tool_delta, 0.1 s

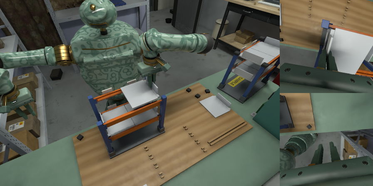R -514 517 396, 0 100 0, -81 0 -58, 21. L 33 476 522, 2 100 -4, -90 0 -44, 5. Base. Camera 813, -3 71 70, 100 5 0

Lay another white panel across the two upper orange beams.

R500500500 L499498500500500500495 B500500500
